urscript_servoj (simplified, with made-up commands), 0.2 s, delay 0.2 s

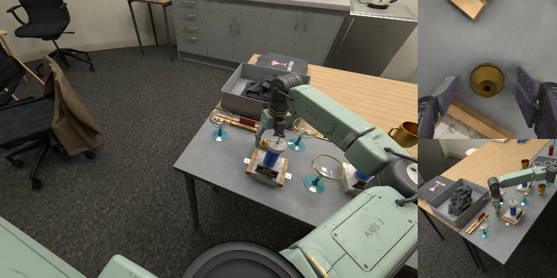R joints 43 91 -90 93 -89 90 12, 773 32 786, 0 0 -100, 61 -79 0, 70. Torso joints 610. Base. Camera 228 34 1338, 61 29 -74, 43 -90 0
servoj([0.7488, 1.5914, -1.5795, 1.6182, -1.5518, 1.5628, 0.2082])
rq_move(106)
set_torso([0.610])
set_base([0.000, 0.000, 0.0000])

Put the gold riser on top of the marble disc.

servoj([0.7491, 1.5831, -1.5892, 1.6196, -1.5619, 1.5531, 0.2093])
